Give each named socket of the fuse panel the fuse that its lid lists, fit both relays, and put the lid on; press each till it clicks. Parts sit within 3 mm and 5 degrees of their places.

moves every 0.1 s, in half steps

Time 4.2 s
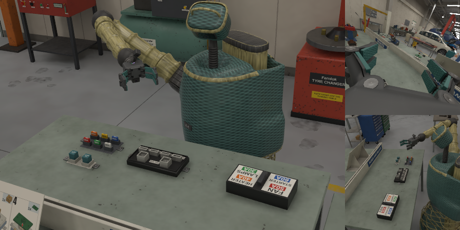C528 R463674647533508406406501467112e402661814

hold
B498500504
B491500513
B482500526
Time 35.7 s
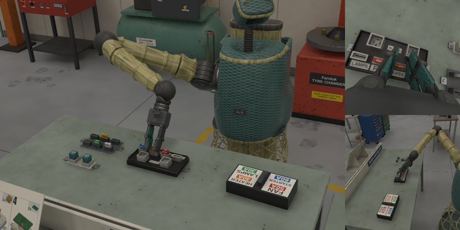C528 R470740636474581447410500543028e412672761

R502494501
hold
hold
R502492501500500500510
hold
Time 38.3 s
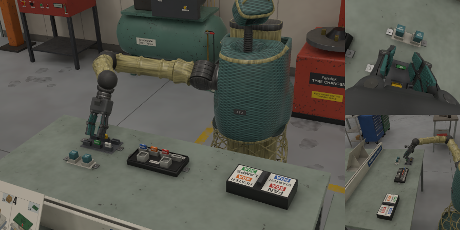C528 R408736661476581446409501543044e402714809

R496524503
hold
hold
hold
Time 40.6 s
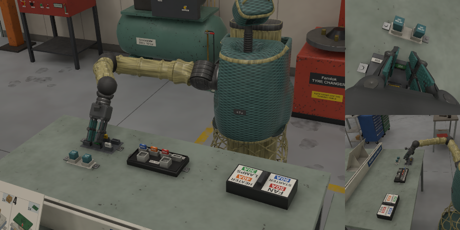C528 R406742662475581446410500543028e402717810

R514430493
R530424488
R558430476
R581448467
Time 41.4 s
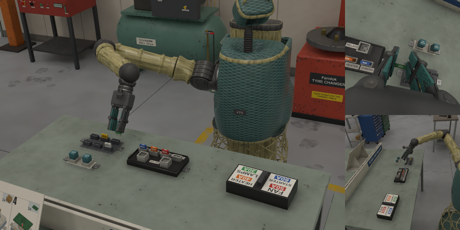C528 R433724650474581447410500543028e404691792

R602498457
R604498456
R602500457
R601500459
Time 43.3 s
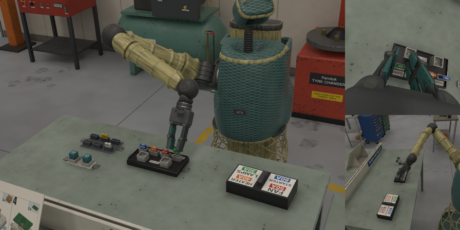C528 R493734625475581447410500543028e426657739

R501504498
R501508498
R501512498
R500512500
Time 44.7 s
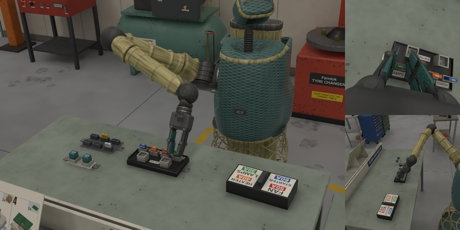C528 R493739625475581446410501543028e425659738

R497538496
R500534496
R500528496
R499512497502500501500
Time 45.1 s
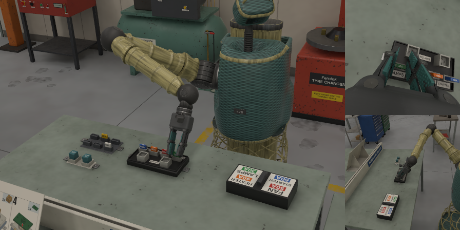C528 R493740625475580446410501543028e425660737

R500498500
R500494500
hold
hold
R503492499499500502510
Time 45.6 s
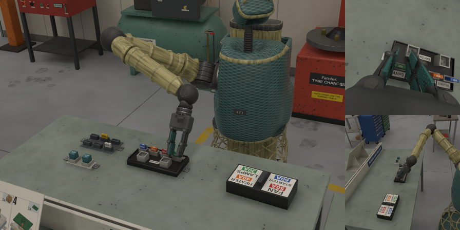C528 R493740625475581447410500543028e425659737

hold
hold
hold
hold
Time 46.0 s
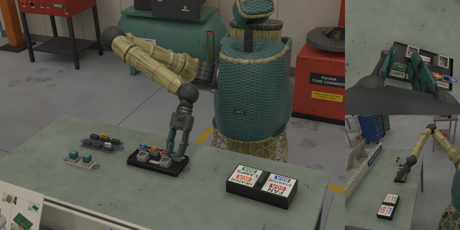C528 R493739625474580446410500543038e426659737

hold
hold
R500480500
R495462502
R473454505
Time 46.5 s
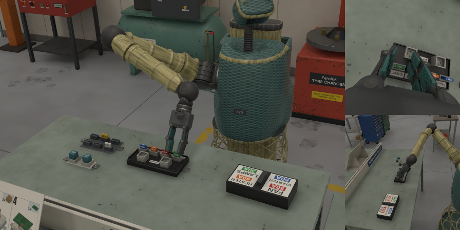C528 R493735625474580446410500543038e426657739

R446462508
R418476510
R402488512
R397494514e454550569
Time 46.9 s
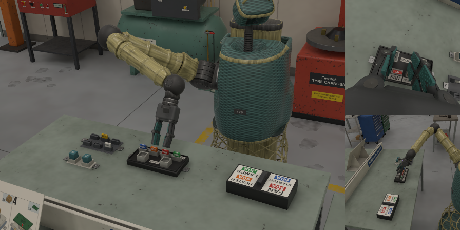C528 R477729627475580446410500543038e419662752

R397498514500500500503
R395502513
R397500514
R397498514
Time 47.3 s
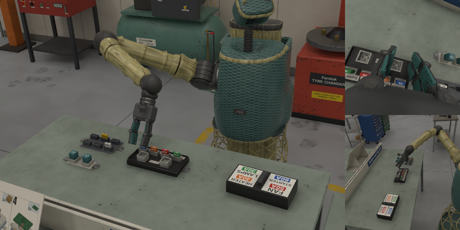C528 R454729630475580446410501543041e411673766

R396500515499502502504
R395500513
R397500514499500502500
R397500514
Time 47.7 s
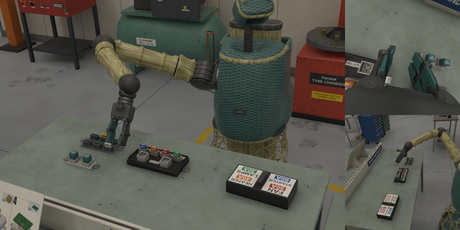C528 R432729633475580446410500543045e406682778

R397498514
R397498514e488542536
R397500514
R397504514
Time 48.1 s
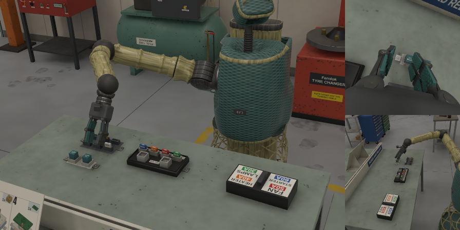C528 R409729636475580446410500543045e403691786

R399508513
R408520512
R420530511
R448536507
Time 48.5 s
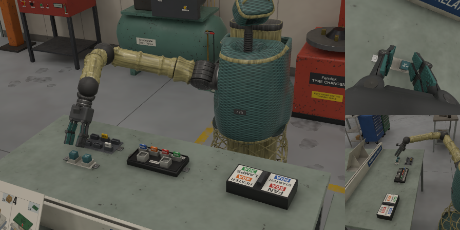C528 R389733638475580445410500543045e402697790

R476536504
R496520500
hold
R503498499
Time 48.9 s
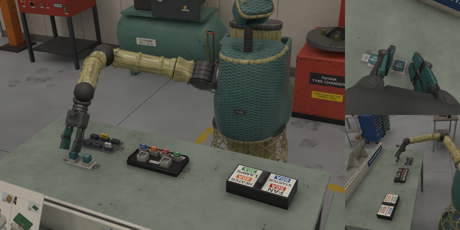C528 R385738639474580445410500543045e402699791

hold
hold
hold
hold
R502506501
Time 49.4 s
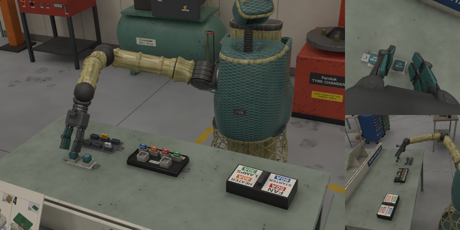C528 R385738639474580445410500543045e402699791

R500516500498500499492
R500520500
R503518499500500500490
R503512499
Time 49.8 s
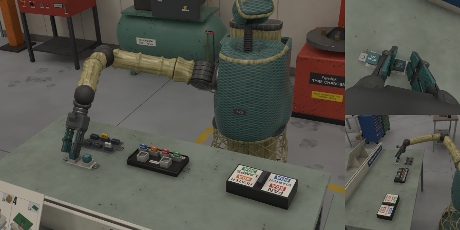C528 R385742639474579445410501543034e401700791

hold
R500500500
R502500501499500502465
hold
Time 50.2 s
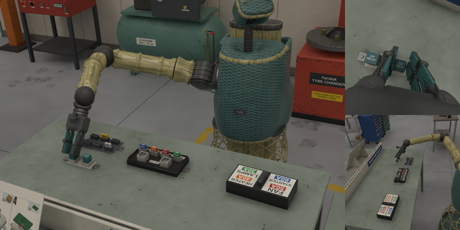C528 R385743639474579445410500543027e401700791

R502498501500500500500
hold
hold
hold
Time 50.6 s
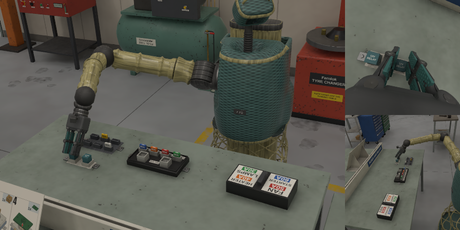C528 R385743639474579445410500543027e401700791

R503476499
R504452500
R519430498
R538424494
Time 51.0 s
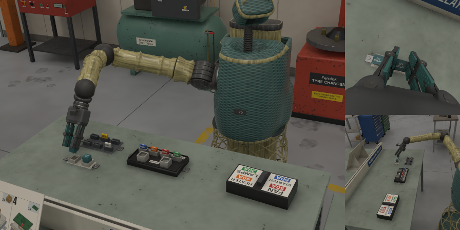C528 R387735639474579445410501543027e402698791

R567434489
R590452487
R603472486
R609488485e506474474
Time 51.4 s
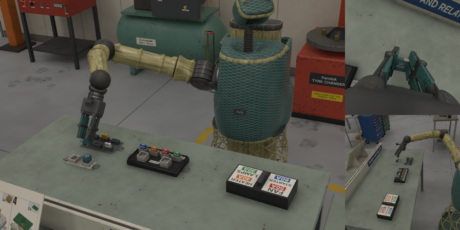C528 R404724636474579445410500543027e404690787

R609496485
R609500485
R611498485
R611498485
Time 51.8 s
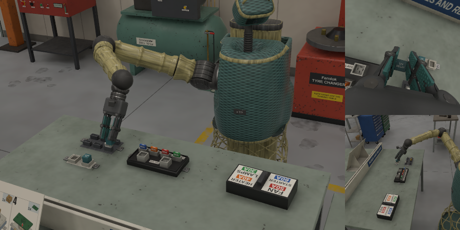C528 R430723633474579445410500543027e406683780

R611500485
R609504485
R602512486
R590522487
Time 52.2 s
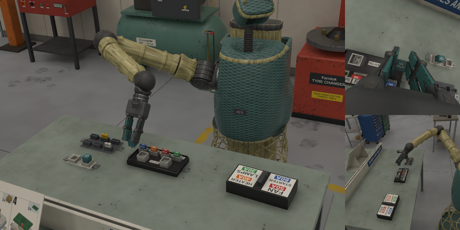C528 R450725630474579445410500543027e410673769

R563530492
R535532496
R512522499
R503508499
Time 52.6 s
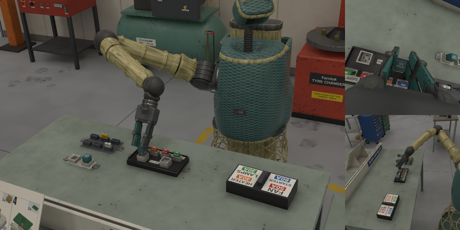C528 R459731629474579445410500543027e412670763

hold
hold
hold
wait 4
R503504499
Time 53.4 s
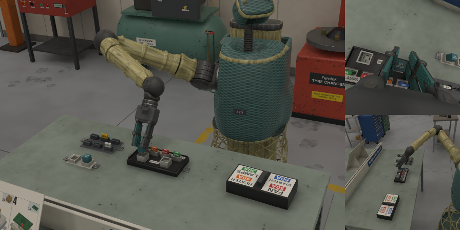C528 R459731629474580445410500543027e412670763

R503512499
R502518501499500502500
R500518500e495514497
R500520500
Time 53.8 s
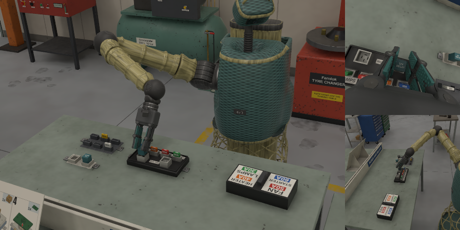C528 R459735629474579445410500543027e412672762

R502520501
R502512501
hold
R500506500501500498500
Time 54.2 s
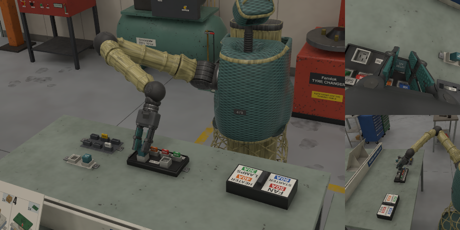C528 R459736629473579444410500543027e411673762

hold
R500508500
R498516499
R496524500
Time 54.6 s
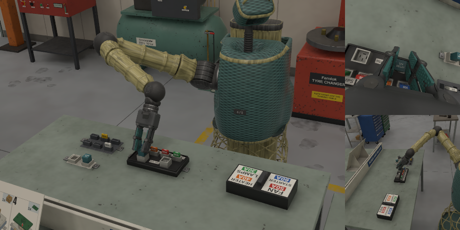C528 R459736629474579444410500543027e411673762

R496536500
R497546496
R498546495
R498540495
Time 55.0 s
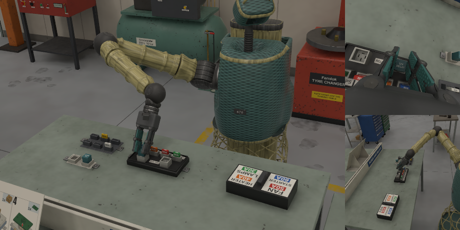C528 R459738629473578444410500543027e411674761

R499516497
R500498500
R500494500
hold
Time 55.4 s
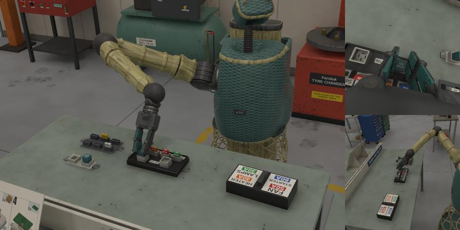C528 R459738629474579445410500543027e411674762

hold
R502492501500500500513
hold
R502494501
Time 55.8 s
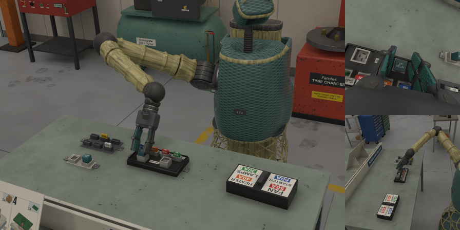C528 R459737629474579444410500543040e411673762

hold
hold
hold
hold
R502482501
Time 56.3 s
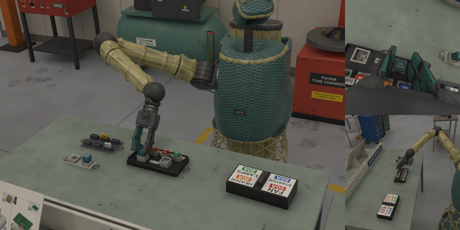C528 R459737629474579445410500543040e411673762

R497464501
R475460502
R451470501
R424484502
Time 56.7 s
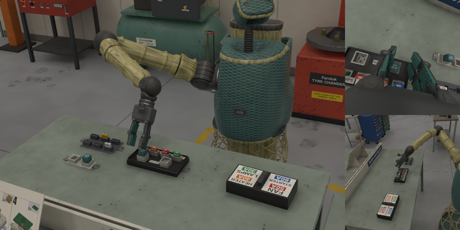C528 R454730629474579445410500543040e411673766

R408492503500500500504
R401498504
R400500506
R403500505
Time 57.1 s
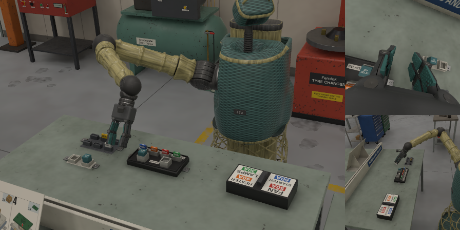C528 R433729630474579445410500543044e407680775

R403500505502500501500e486536529
R401504504
R403512504500502500503
R414524504
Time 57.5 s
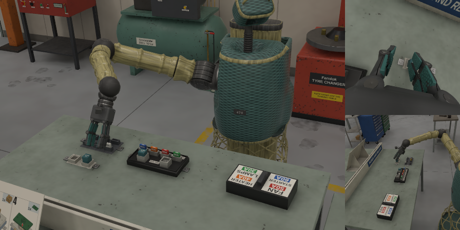C528 R414730631474580445410500543044e404688781

R429534505
R457538502
R482534500
R496520500
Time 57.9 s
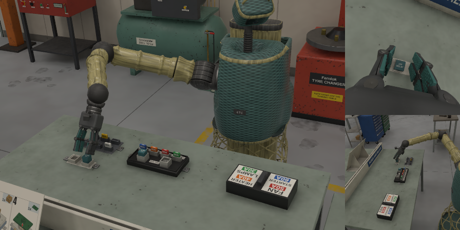C528 R401737631474580445410501543047e403692783

hold
hold
hold
hold
R502508501
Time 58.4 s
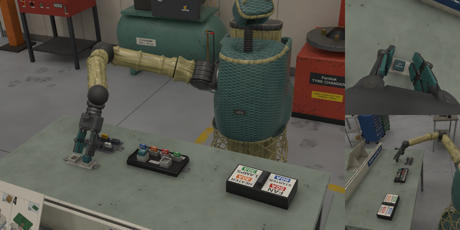C528 R401739632474579445410500543047e403692783

R502514501500500500490
R500518500
R501514498500498500488
R503510499
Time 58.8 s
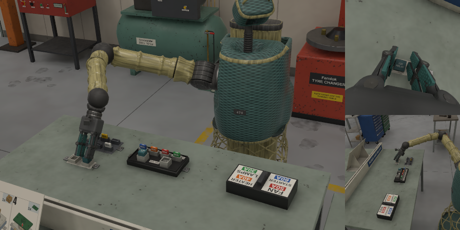C528 R401742631474579445410500543034e403693783

hold
hold
R502500501502500501466
hold
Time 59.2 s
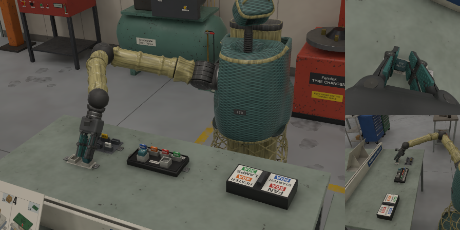C528 R401743632474580445410500543027e403694783

hold
hold
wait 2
R501478498
R503454499
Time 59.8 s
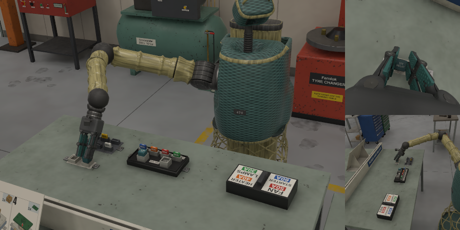C528 R401742631474580445410500543027e403693783

R516428499
R533420496
R561426489
R585442484
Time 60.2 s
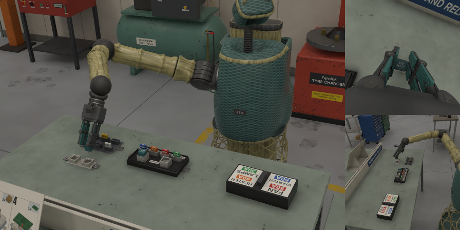C528 R407726630474580445410500543027e405686781

R601468483e513464468
R605484483
R608496482
R609498480
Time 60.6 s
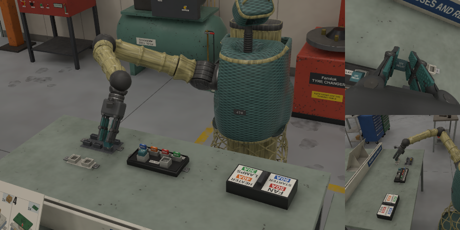C528 R429722627474580446410500543027e408678773

R610498481
R610498483
R608498482
R608498482e527462442
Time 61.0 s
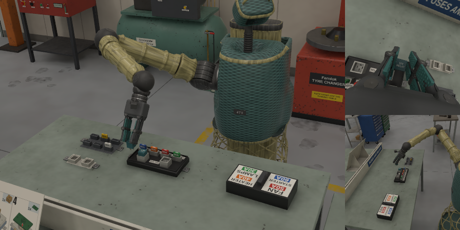C528 R449722623474580446410500543027e414668762

R608502482
R605508483
R598520484
R586528485
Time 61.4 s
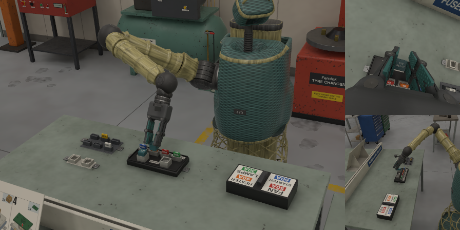C528 R475724619474580446410499543027e421660748

R557536491
R529536496
R509522500
R503508499
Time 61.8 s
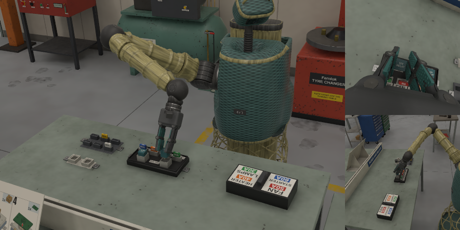C528 R483731618474580446410500543027e424658741

hold
hold
hold
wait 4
R500506500497500501500
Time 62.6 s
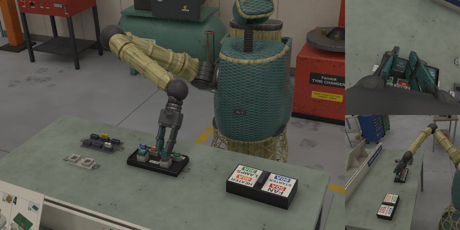C528 R483731618474580446410500543027e424658741

R500512500
R500516500
R500518500
R500520500
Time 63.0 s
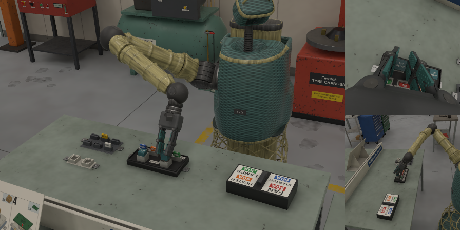C528 R483734618474579445410500543027e424660740

R500520500
hold
hold
hold
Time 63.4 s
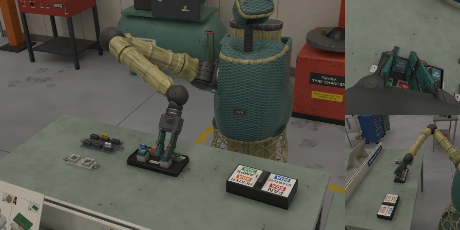C528 R482736618474579445410500543027e424660740

R498514499
R496522500
R496534500
R497544496
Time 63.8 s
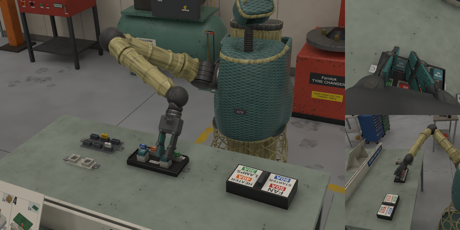C528 R482738618474579444409501543027e423661740

R498538495
R500536496
R501516498
R500498500
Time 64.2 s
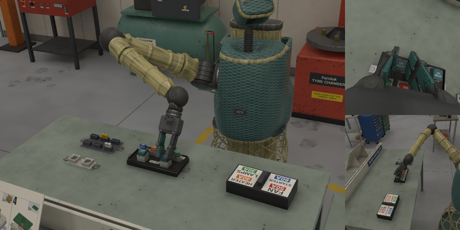C528 R482738618474579444409500543026e423661740

R500494500
hold
hold
R502494501502500501513
